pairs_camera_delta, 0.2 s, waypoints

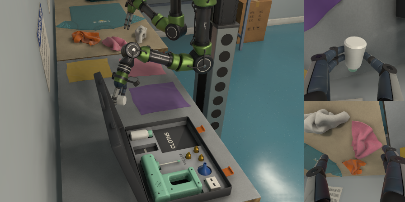R -155 -543 2064, -24 65 72, -15 71 -69, 126, tips 0 -75 146, 12 74 147, -12 74 147. L -161 -9 1418, -21 79 57, -27 52 -81, 38, tips 0 27 145, 12 -28 147, -12 -28 146. Base. Camera 884, 0 -83 -56

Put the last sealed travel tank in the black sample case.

R: position x=+0 y=+0 z=+0 | L: position x=+43 y=+16 z=-35 rotation rx=+0.0 ry=-4.4 rz=-4.2 grip=-15 thumb thumb_x=+0 thumb_y=-16 thumb_z=-5 index index_x=+0 index_y=+14 index_z=-4 middle middle_x=+0 middle_y=+13 middle_z=-3 | base forward=+0 left=+0 turn_left=+0.0
